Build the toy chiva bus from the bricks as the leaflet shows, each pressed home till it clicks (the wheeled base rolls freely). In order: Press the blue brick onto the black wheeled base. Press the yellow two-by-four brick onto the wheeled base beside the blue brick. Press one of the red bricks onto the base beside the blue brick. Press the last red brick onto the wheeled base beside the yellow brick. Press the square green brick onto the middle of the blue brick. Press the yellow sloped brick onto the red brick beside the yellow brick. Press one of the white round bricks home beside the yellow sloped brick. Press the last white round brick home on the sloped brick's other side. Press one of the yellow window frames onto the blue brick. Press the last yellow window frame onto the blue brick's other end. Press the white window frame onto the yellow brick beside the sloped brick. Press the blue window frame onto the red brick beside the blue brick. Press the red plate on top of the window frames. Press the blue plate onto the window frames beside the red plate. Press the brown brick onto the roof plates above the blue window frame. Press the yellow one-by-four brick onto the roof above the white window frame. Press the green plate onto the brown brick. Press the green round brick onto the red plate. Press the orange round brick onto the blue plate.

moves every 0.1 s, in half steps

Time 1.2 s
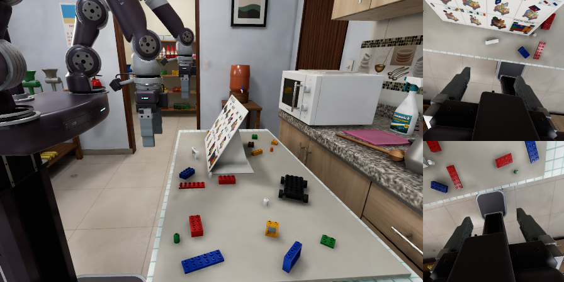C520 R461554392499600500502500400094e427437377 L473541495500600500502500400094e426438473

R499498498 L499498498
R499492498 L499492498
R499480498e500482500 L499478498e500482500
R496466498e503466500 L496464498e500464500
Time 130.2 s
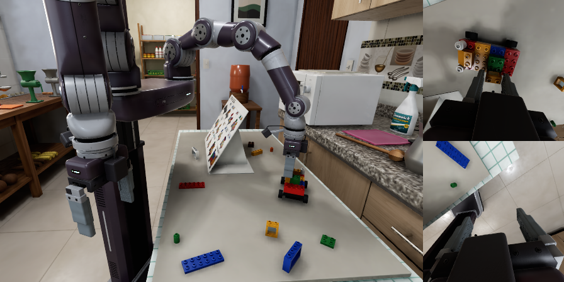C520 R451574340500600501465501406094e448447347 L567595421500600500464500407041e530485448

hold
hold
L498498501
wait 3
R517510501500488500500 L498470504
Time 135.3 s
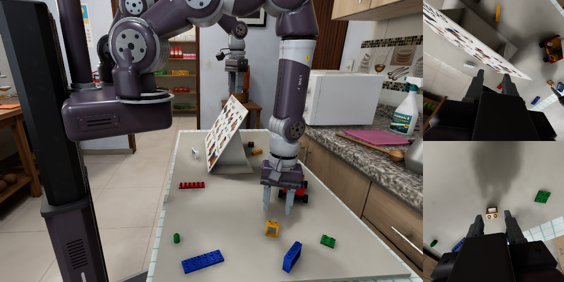C520 R543597373500600500596500473045e534470373 L525536487500600500548500412040e469440474

hold
R492512494500502500500
R485526486499504498500
R484532485
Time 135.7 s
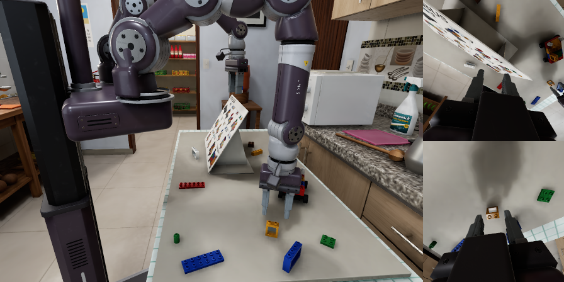C520 R542600372500600500596500471045e533473372 L525536487500600500548500412040e469440474

R487532491499502498500
R493532495
R499528498
R498516501
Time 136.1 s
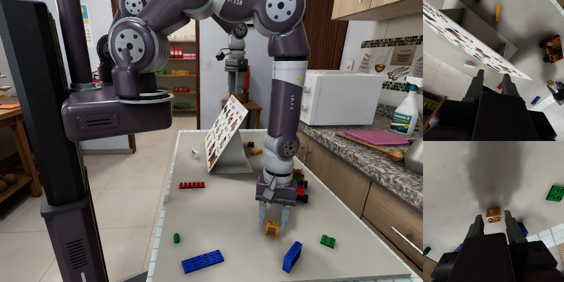C520 R541607370500600500596500471045e531480371 L525536487500600500548500412040e469440474

hold
hold
R497496500500500500476
hold
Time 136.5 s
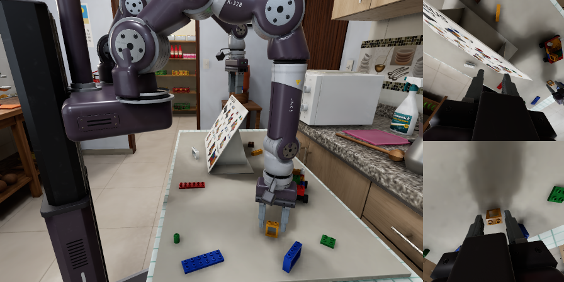C520 R540608370500600500596500471041e530481371 L525536487500600500548500412040e469440474

hold
hold
hold
hold
R502472506500498500500
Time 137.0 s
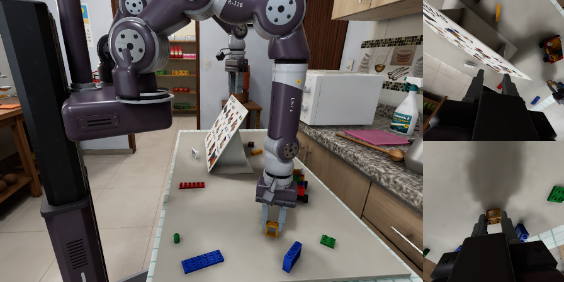C520 R541608370500600500596500471031e531481371 L525536487500600500548500412040e469440474

R508448512500492500500
R517450522500480500500
R522464531500470500500
R526470536500466500500
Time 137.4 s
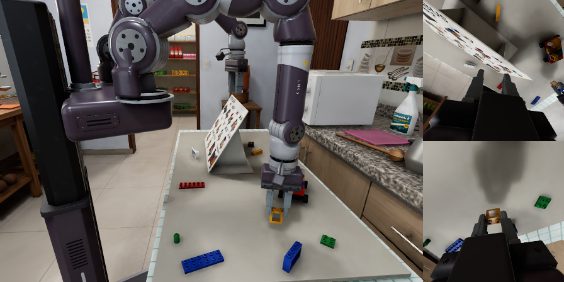C520 R544599374500600499599500484031e534472375 L525536487500600500548500412040e469440474

R527470537500464500500
R536462551500450500500
R549452566501436502500
R558448577501428502500
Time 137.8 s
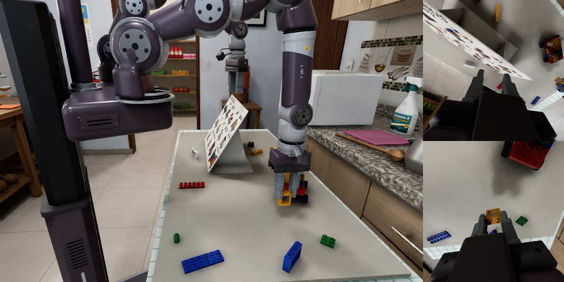C520 R553591385500600499598500520031e535465384 L525536487500600500548500412040e468440474

R562450578503426500500
R561458574502428499500
R560466572502428499500
R561478574500430500500
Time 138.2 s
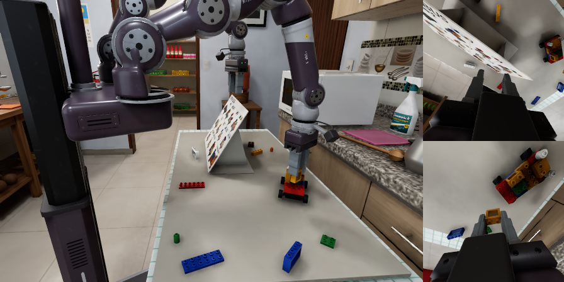C520 R564583399500600499578500562031e533463394 L525536487500600500548500412040e468440474

R565486578500432500500
R558496567502444499500
R542502551502458499500
R522504529500476497500
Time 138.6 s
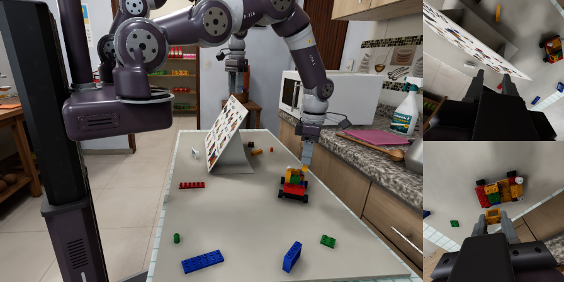C520 R577581414499600500543501590031e534471402 L525536487500600500548500412040e468440474

hold
hold
hold
hold
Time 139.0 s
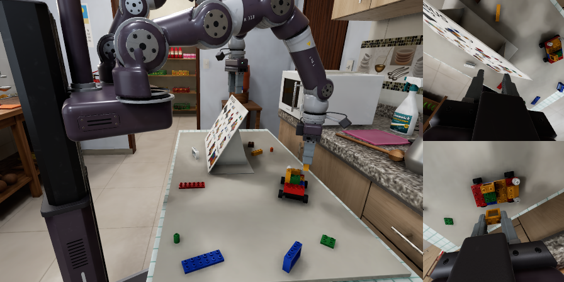C520 R579582417500600500536500593031e534472403 L525536487500600500548500412040e468440474

hold
R499498498
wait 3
R495506497
R490516495
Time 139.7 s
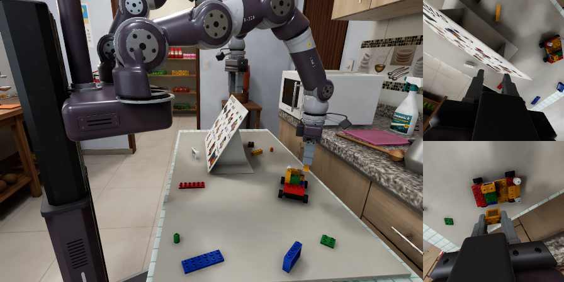C520 R579583416500600500536500593031e535472402 L525536487500600500548500412040e468440474

R492526497
R496534498
R498536501502502499500
R496534501
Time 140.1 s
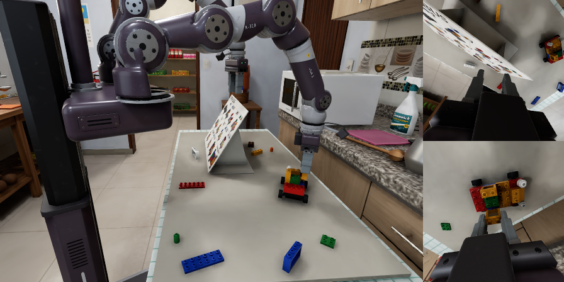C520 R578590416500600500537500593031e536477403 L525536487500600500548500412040e468440474

R496524501500500500500
R496514501
hold
R497500500
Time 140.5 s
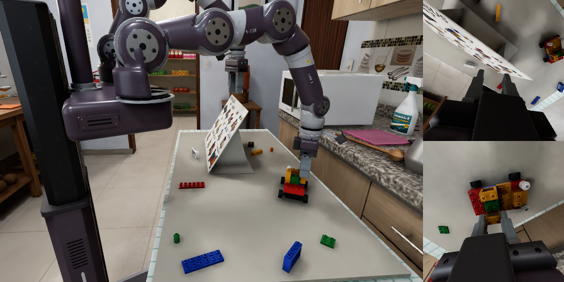C520 R578594416500600500537500593031e537481403 L525536487500600500548500412040e468440474

R497498500
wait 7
R496498501
R494500502
R496502501
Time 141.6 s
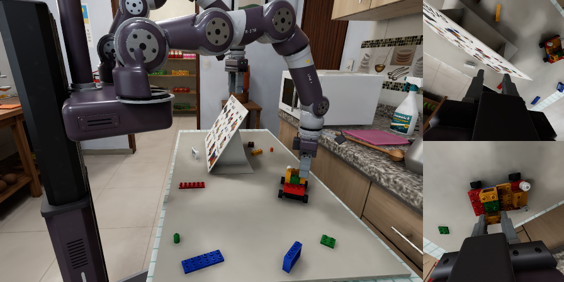C520 R578594416500600500537500593031e537481403 L525536487500600500548500412040e468440474

R497502500
R497502500
R497502500
hold
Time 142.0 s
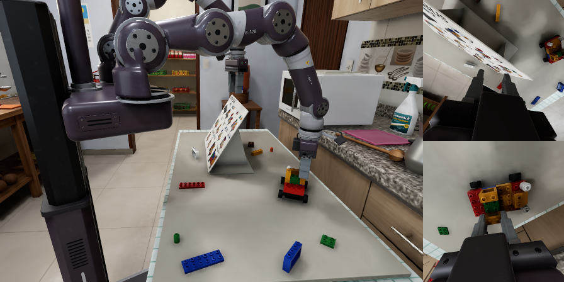C520 R578594416500600500537500593031e537481403 L525536487500600500548500412040e468440474

hold
R497504500
R497508500
R497510500
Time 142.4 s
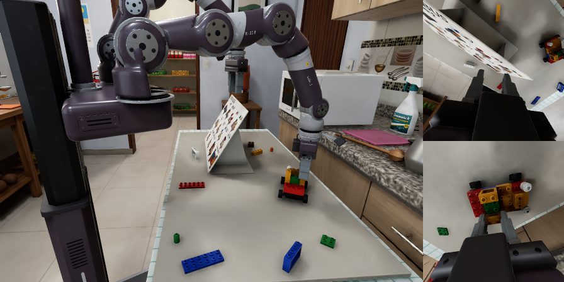C520 R578595416500600500537500593031e537482403 L525536487500600500548500412040e468440474

R497510500
R497514500
R497516500
R496518498
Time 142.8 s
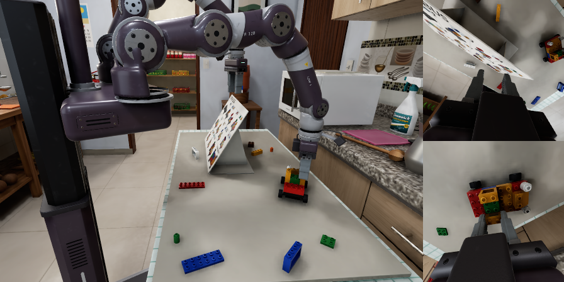C520 R578595417500600500537500593031e537483403 L525536487500600500548500412040e469440474

hold
hold
hold
hold
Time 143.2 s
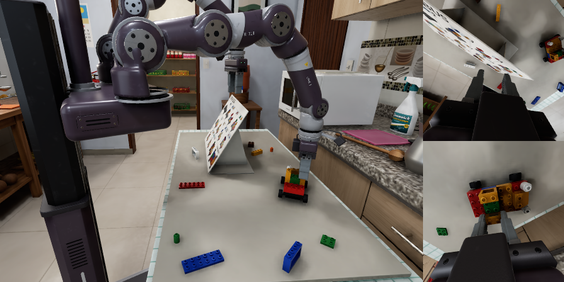C520 R578595417500600500537500593031e537483403 L525536488500600500548500412040e469441474

hold
hold
R495510497
R495502497
R496498498
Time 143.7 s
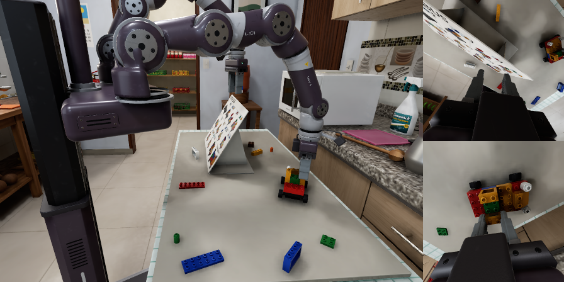C520 R578595416500600500537500593031e537482403 L525536487500600500548500412040e469441474

R496496498500500500510
R496496498500500500509
hold
hold
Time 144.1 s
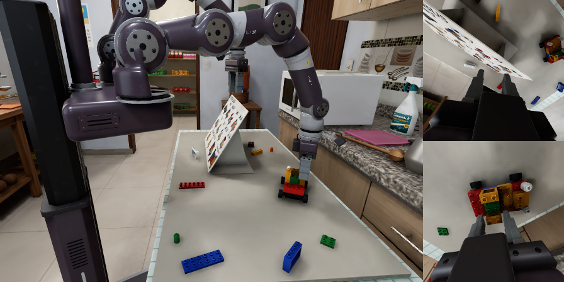C520 R578595416500600500537500593040e537482403 L525536487500600500548500412040e468440474

hold
R498498501
hold
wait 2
R489472502 L472496511
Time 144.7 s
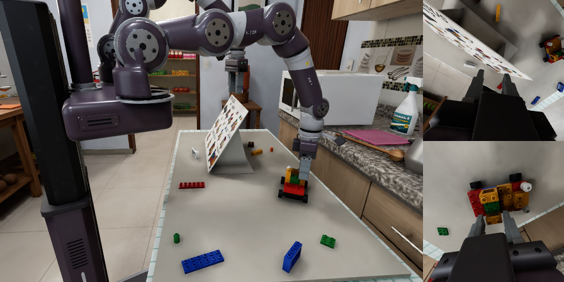C520 R578595416500600500537500593040e537482403 L525536487500600500548500412040e468440474

R476448505500498500500 L446494523
R441442511500492500500 L419492535
R409452518500486500538 L403492544
R394460521500484500500 L396492545
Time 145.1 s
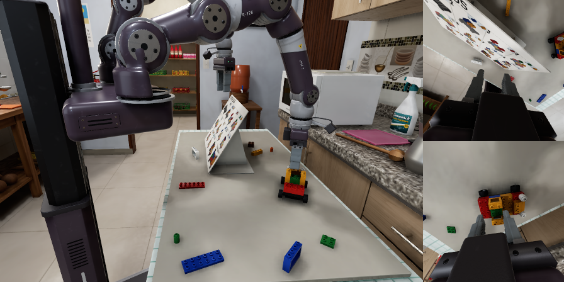C520 R567585418501600500532500595051e532467405 L511535494500600499548499412040e458434476

R392464522500484500500 L397492547
R392464522498484501500 L399492545501500502500
R394464521500484503500 L400494544
R391464521500484503500 L399496545
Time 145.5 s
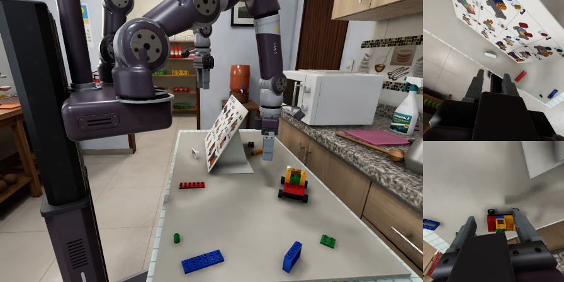C520 R544577422501600500521500598078e522454411 L489533503501600499548499412040e445428478

R391464521500484503500 L397500547
R392466522501484502500 L399502545
R392468525501484502500 L397502547
R395476538498482501500 L399504545
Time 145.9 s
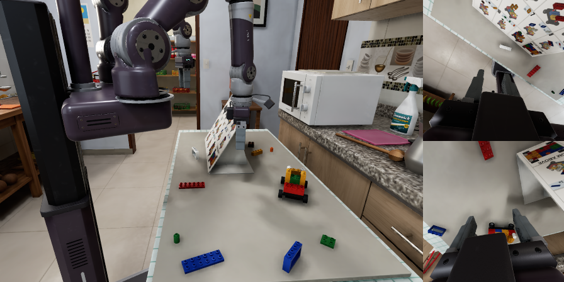C520 R521570427501600501509499600078e509444417 L468534513501600499548499412040e434425480

R401488551498482501500 L399506545
R411504569500480503500 L399508545
R423518580501480502500 L402508543
R440532589501482502500 L419504535
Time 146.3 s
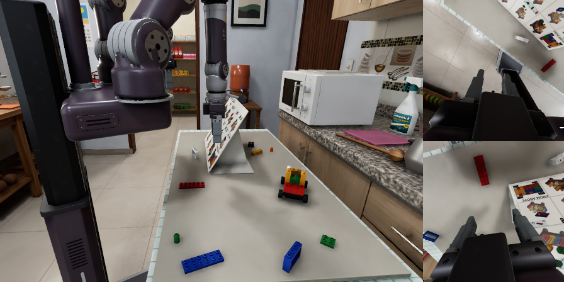C520 R503570440501600500495500600078e495444429 L447535522501600499548499412040e426424482

R455540595500484500500 L442502524
R462546599500484500500 L468502512
R466548598501484502500
R466550598503484503500 L499498498
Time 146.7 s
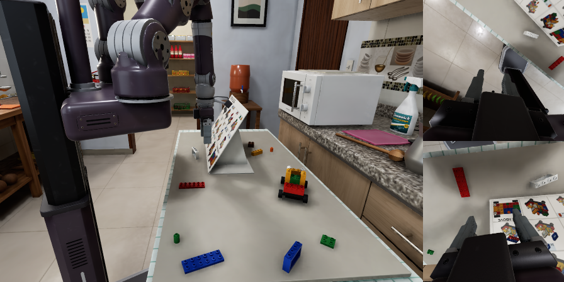C520 R494579461501600499483501599078e487455443 L439536525501600499548499412040e424424484

R468548597503484500500
R468546597503484500500
R466546598503484500500
R466548598503484500500
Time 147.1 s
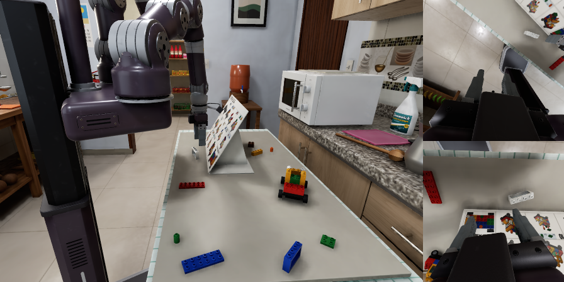C520 R487590482500600499472501596078e480469453 L439536525500600500548500412040e424424484

R469546593503486500500
R475538578503488500500
R480526557503490500500
R489514530
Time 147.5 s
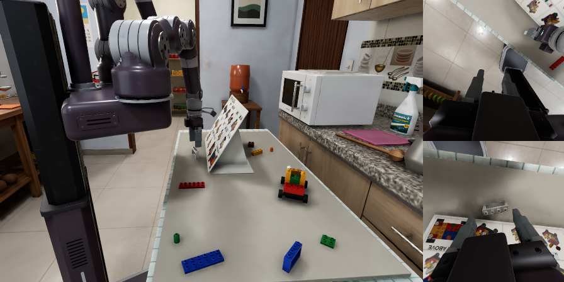C520 R482598498500600499463501593078e475484458 L439536525500600500548500412040e424424484

R495504510
hold
hold
hold
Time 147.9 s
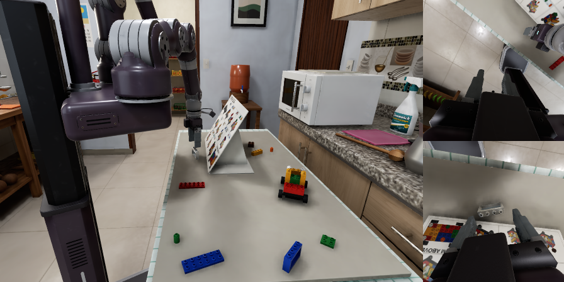C520 R481599499500600500463500593078e474485458 L439536525500600500548500412040e424424484

hold
R502500499
R502500496 L500498494
hold
R500498497
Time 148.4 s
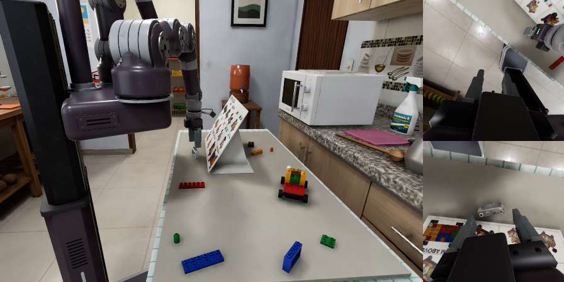C520 R481599499500600500463500593078e475486458 L439536525500600500548500412040e424424484

hold
hold
R499516493
R501536489
R501542492
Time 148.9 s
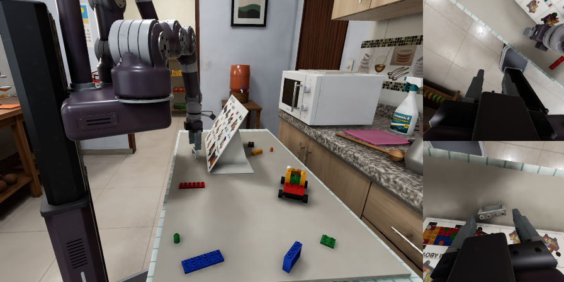C520 R482603499500600500463500593078e475489458 L439536525500600500548500412040e424424484

R500538494
R499522496
hold
hold
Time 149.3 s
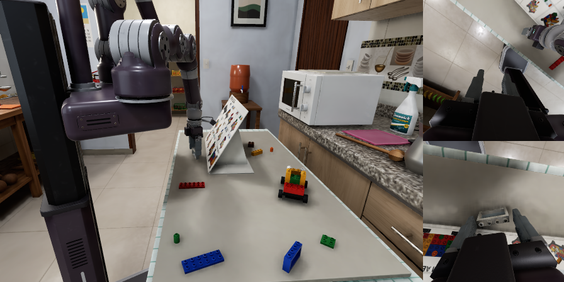C520 R482608498500600500463500593078e475493459 L439536525500600500548500412040e424424484

R499498498500500500476
hold
hold
R500498497
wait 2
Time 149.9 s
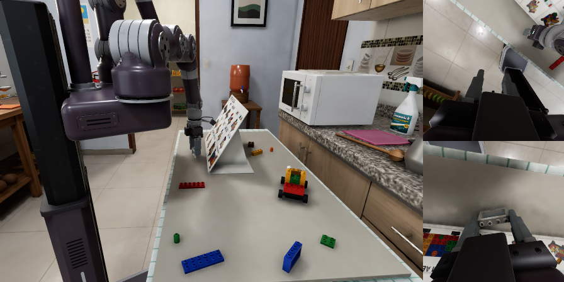C520 R482608498500600500463500593063e475494459 L439536525500600500548500412040e424424484

R495472491500502500500
R494448481500508500500
R496438453500524500500
R502438426500538500500
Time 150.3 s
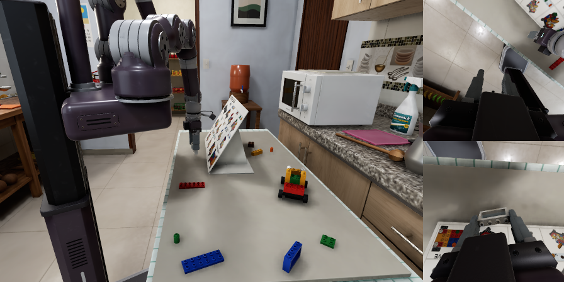C520 R481598492500600501474500597063e475483457 L439536525500600499548499412040e424424484

R517432419500542500500
R531426423498540501500
R540424423498540501500
R542426424498542501500
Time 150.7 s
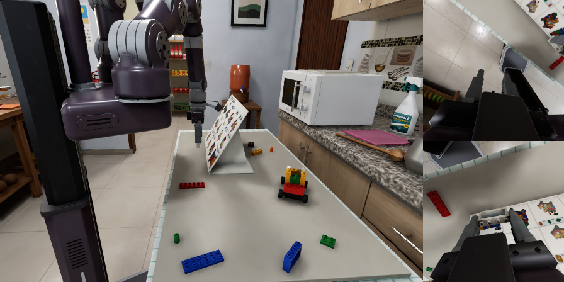C520 R488583476500600501504499600063e480463450 L439536525500600499548499412040e424424484

R544430422497544500500
R545430421497548500500
R545432421497550500500
R550434420498552501500
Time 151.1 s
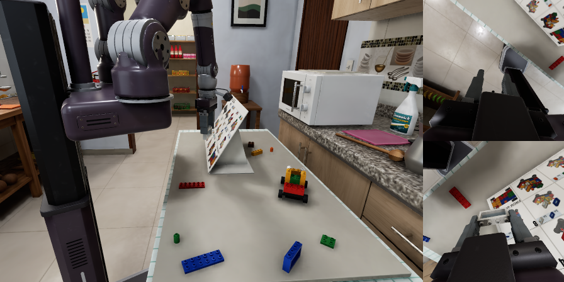C520 R497570462500600501534499594063e486448437 L439536525500600499548499412040e424424484

R554438419498548501500
R561446421499544498500
R572468430499542498500
R584490441497544500500
